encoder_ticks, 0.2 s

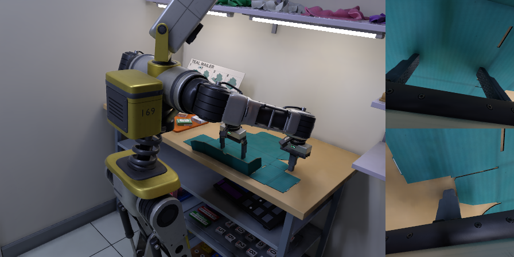R joints 74 25 -95 56 -96 73 -154, 558 -201 12, 0 0 -100, -12 99 0, 0. L joints 72 18 -99 91 -119 75 -96, 446 32 16, 18 2 -98, -9 100 0, 109. Torso joints 453. Base. Camera -516 -812 660, 59 70 -40, 78 -62 8
2891,2332,969,2682,957,2874,291,0,2866,2251,926,3078,697,2903,958,109,453,0,0,2048

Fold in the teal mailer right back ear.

2892,2324,970,2682,960,2874,294,0,2853,2250,915,3065,693,2891,947,110,452,0,0,2048
